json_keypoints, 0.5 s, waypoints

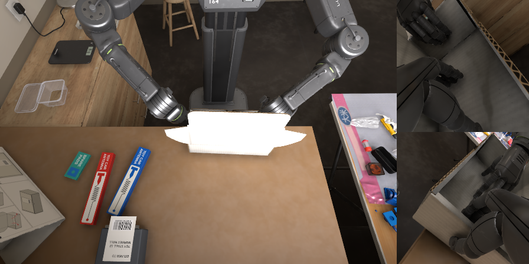R 493 -140 875, -1 -10 -99, 1 99 -10, 21, tips 14 25 103, 18 58 104, 3 59 104, -10 65 102, -23 59 92. L 507 24 844, 1 -1 -100, -12 99 -1, 81, tips 13 11 103, 18 -88 105, 3 -90 105, -11 -90 102, -24 -88 86. Base. Camera 857 -87 1560, -45 -4 -89, -2 100 -3
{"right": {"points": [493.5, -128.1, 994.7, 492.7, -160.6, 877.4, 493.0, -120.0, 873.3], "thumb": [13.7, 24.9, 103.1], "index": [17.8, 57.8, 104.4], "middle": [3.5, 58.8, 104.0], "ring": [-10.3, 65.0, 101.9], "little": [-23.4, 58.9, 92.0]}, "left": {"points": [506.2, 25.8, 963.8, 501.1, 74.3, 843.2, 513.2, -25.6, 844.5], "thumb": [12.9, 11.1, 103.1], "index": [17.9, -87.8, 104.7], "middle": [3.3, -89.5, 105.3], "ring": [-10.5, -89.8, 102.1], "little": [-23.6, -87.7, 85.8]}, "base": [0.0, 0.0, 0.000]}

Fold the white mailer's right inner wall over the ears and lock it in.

{"right": {"points": [494.7, -140.2, 994.0, 494.0, -159.9, 875.1, 493.5, -137.0, 873.5], "thumb": [12.9, 43.3, 97.0], "index": [16.9, 42.4, 101.0], "middle": [3.4, 51.7, 102.7], "ring": [-10.3, 60.8, 101.8], "little": [-23.5, 54.9, 92.0]}, "left": {"points": [506.6, 24.5, 956.2, 500.5, 72.6, 837.0, 511.5, -19.3, 835.4], "thumb": [13.0, 11.1, 103.1], "index": [18.0, -89.4, 104.6], "middle": [3.8, -81.2, 107.6], "ring": [-10.4, -89.7, 102.0], "little": [-24.0, -87.8, 85.5]}, "base": [-0.1, 0.1, 0.001]}
